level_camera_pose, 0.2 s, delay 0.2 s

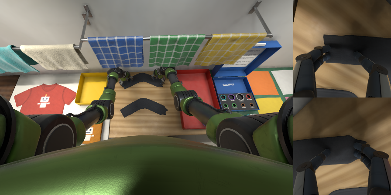R 103 937 529, 3 100 -1, 91 -4 -42, 58, tips 0 -38 146, 12 37 147, -12 37 147. L -179 938 506, -3 100 -1, 86 3 50, 57, tips 0 38 145, 12 -37 147, -12 -37 146. Base. Head 0 69. Camera 956, 0 93 36, 100 0 0
R526734382503600499591496458058t500500500i500500500m500500500 L455734376497600499586503550057t500500500i500500500m500500500 B500500500 E500500

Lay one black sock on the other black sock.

R525735383504600498591495458027t500520496i500484497m500484497 L456735377496600498586504550029t500481496i500514497m500514497 E501499
